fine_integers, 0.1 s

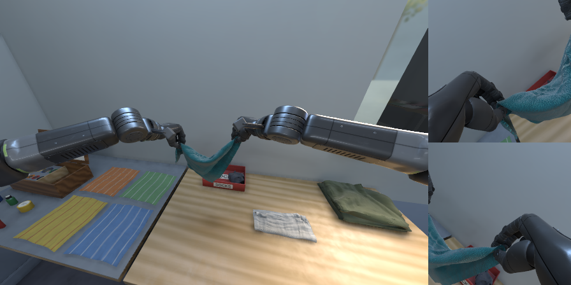R 569 6 1243, 38 32 -87, 84 29 47, 0, tips 14 45 122, 23 56 125, 4 56 125, -12 50 122, -28 52 109. L 561 225 1204, 36 -10 -93, -90 23 -38, 0, tips 17 -45 121, 20 -61 126, 3 -58 125, -12 -52 122, -27 -54 109. Base. Head 9 26. Camera 88 15 1471, 88 14 -45, 15 -99 0
56870,615,124261,16388,24050,7451,0,1388,4509,12176,2285,5588,12540,415,5579,12481,-1242,5024,12184,-2770,5175,10945,56098,22516,120391,-17604,22705,-4475,0,1734,-4507,12118,1988,-6059,12571,294,-5767,12535,-1241,-5208,12188,-2712,-5435,10916,0,0,0,1518,4537

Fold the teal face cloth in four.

56879,619,124598,16333,23966,6830,0,1888,7112,10765,1979,3734,11658,447,4691,12032,-1243,5062,12185,-2761,5219,10946,56096,22283,117886,-17163,23251,-4522,0,1918,-6864,10856,1976,-3958,11671,419,-4745,12020,-1242,-5202,12189,-2711,-5431,10917,19,-18,5,1524,4537
